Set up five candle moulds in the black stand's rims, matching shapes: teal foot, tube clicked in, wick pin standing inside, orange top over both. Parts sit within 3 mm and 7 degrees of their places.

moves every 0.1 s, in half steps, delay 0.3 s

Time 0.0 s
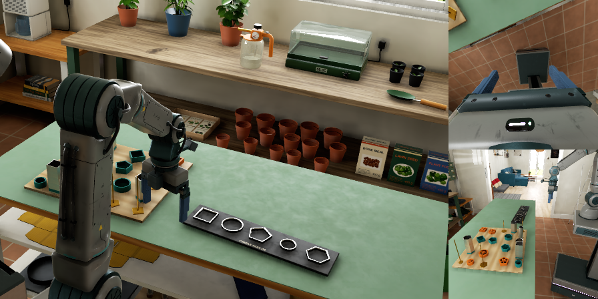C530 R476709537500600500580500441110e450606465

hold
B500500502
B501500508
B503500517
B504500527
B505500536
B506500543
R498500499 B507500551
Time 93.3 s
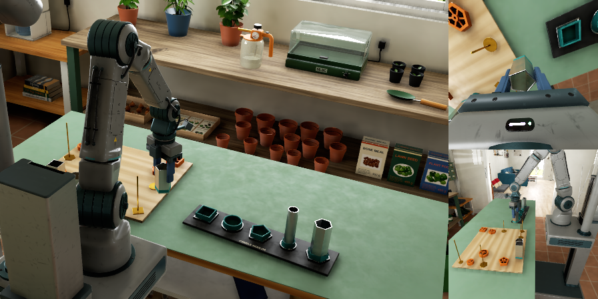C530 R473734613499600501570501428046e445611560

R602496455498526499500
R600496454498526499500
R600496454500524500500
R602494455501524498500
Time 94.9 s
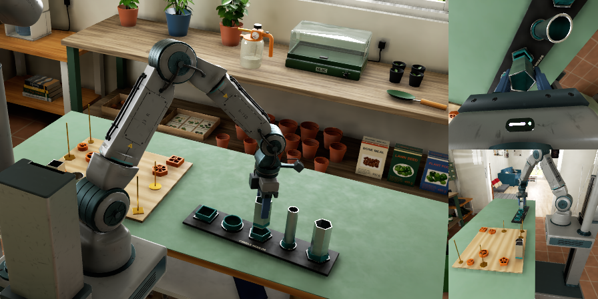C530 R542740582500600500517500401046e478623567

hold
hold
R500504500498498499500
R500508500
R500510500
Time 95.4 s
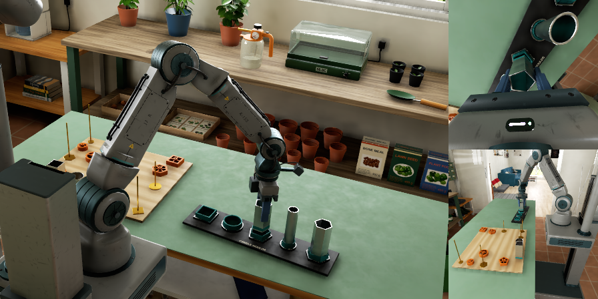C530 R542741582500600500516500401046e478623567

R500510500
R498510499
R498512499
R500510500
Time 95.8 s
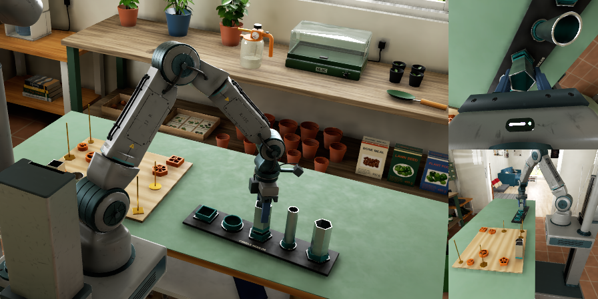C530 R542742582500600499517499401046e479624568

R500510500
R500510500
R500510500
R500510500
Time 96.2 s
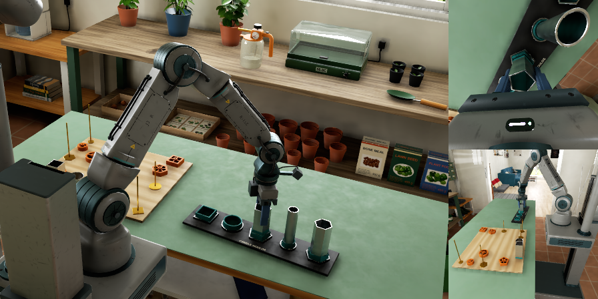C530 R542745582500600500517499401046e480625569

R500510500
R498512499
R500512500e502508512
R500514500e504510512
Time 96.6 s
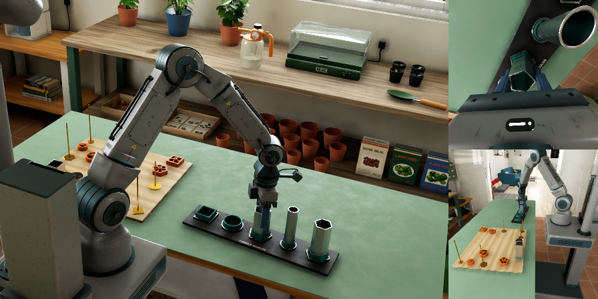C530 R542747582500600500517499401046e481626569

R500520500
R500524500
R502500501
hold
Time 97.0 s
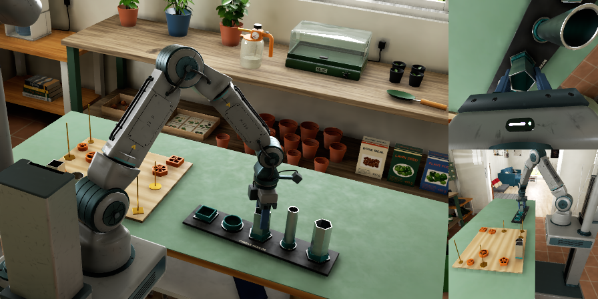C530 R542747582500600500517500401046e481627570

R500500500
hold
hold
hold
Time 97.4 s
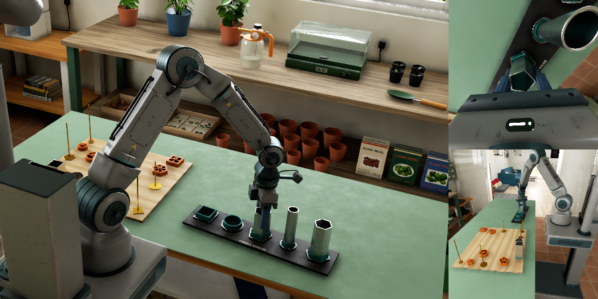C530 R542747582500600500517500401046e481627570

R500500500500500500510
R498500499
hold
hold
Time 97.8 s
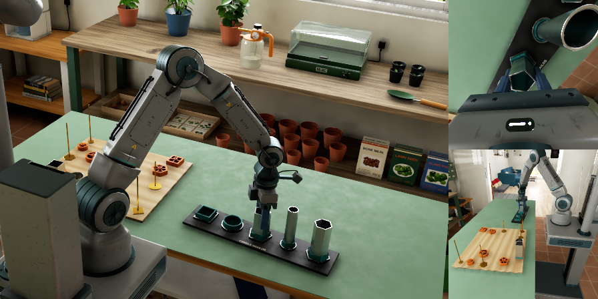C530 R542747582500600500517500401056e481627570

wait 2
R500482500
R500460500
R497434501
R492422503500500500504
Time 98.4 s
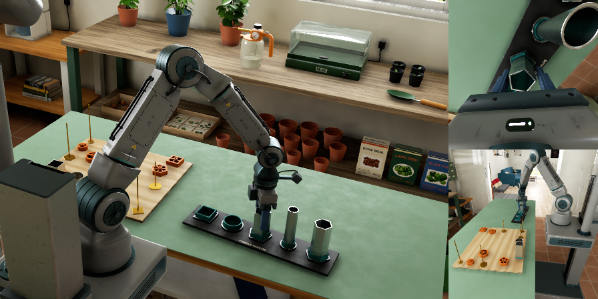C530 R542747582500600500517500401056e480626570

R475424509498498499500
R453438515497496501500
R424458523499494502500
R403474527500494500500
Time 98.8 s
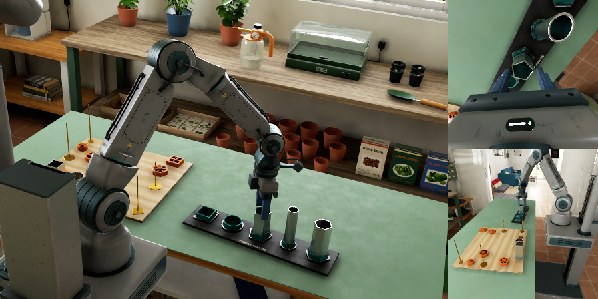C530 R541734582500600500517500401060e472620565

R392486532500492500500
R390492533500492500500
R390496533499492502500
R388496532501494503500
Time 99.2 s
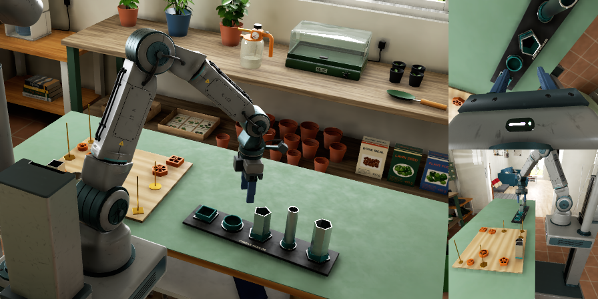C530 R525726587501600499521499402060e459613559

R389496535501492503500
R390498533500492500500
R390498533500492500500
R390496533499492502500
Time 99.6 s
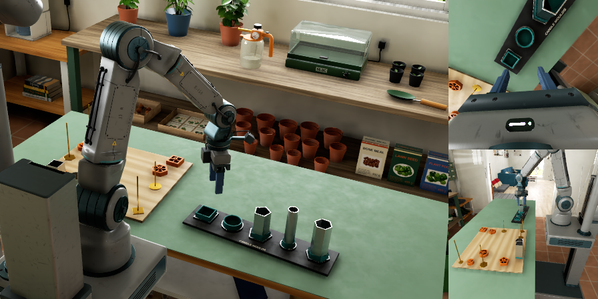C530 R502725594500600500526500403060e449609551

R390496533501492503500
R390496533502492501500
R390496533500492500500
R390496533499492502500
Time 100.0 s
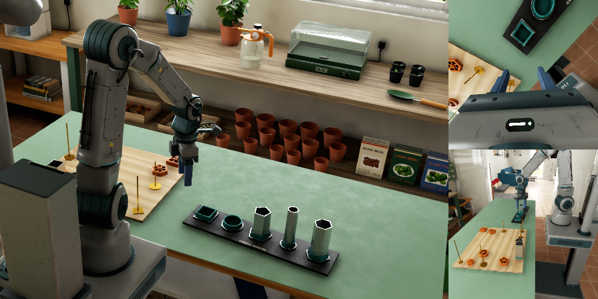C530 R479724600500600499532499405060e443607545

R391498534499492502500
R390498533501492503500
R390496533502492501500
R390496533502492501500
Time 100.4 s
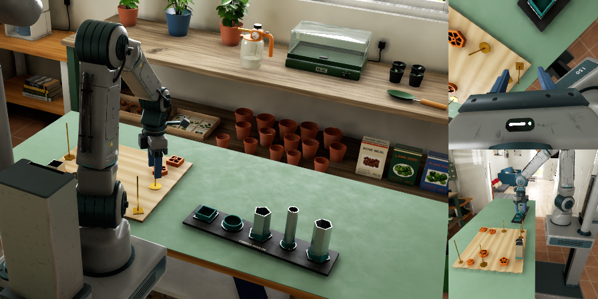C530 R456724607500600499537499407060e439606544

R390496533499492502500
R390498533499492502500
R390502533500494500500
R392508532502494501500
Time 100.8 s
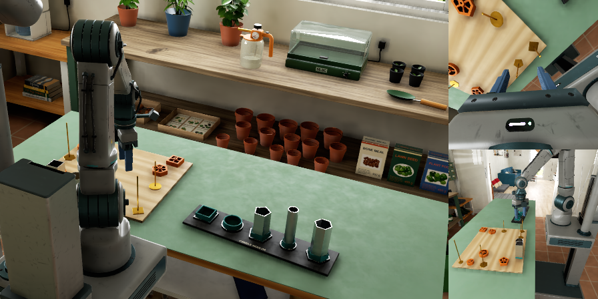C530 R434723614500600500542500409060e435607548

R399522530501492503500
R411536529501492503500
R433554520e456524555
R456564512
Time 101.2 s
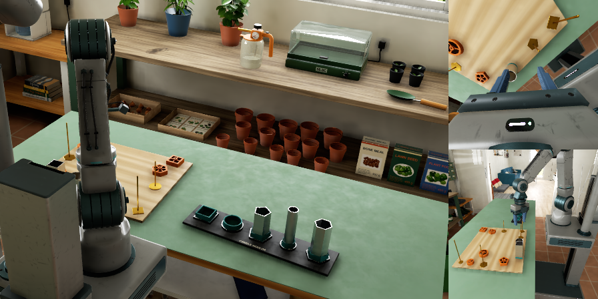C530 R411724620500600500546500411060e428610556

R481560505500498500500
R495544502
R500524500
hold
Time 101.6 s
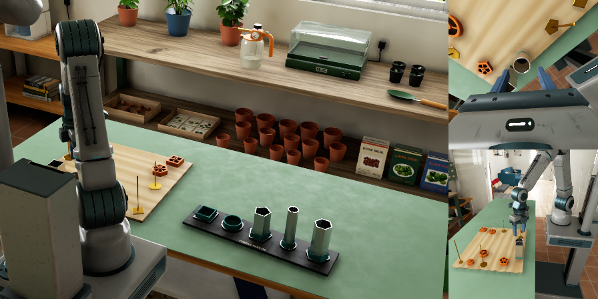C530 R399735624500600500549500413060e421615567

hold
hold
hold
R500514500502500501500
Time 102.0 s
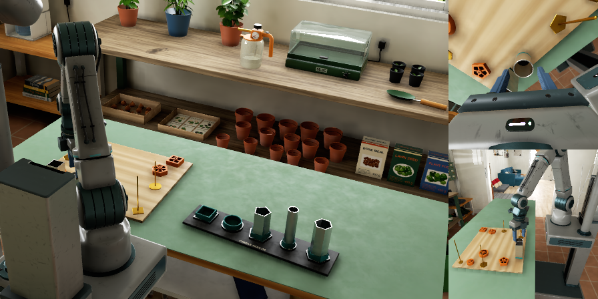C530 R398739624500600500550500413060e420616569

R499530497
R499544497
R501548498
R500546500
R500538500
